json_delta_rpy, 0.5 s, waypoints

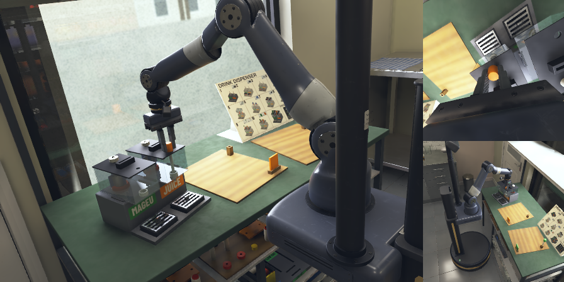R 559 177 218, 0 0 -100, 2 100 0, 22. Base. Camera -357 668 620, 75 -55 -37, -62 -77 -13

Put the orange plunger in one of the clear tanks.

{"arm": {"position": {"x": -0.1, "y": -0.1, "z": 0.0}, "rotation": {"roll": 0.4, "pitch": 0.0, "yaw": 0.0}, "grip": 0.31}, "base": {"forward": 0.0, "left": 0.1, "turn_left": 0.0}}
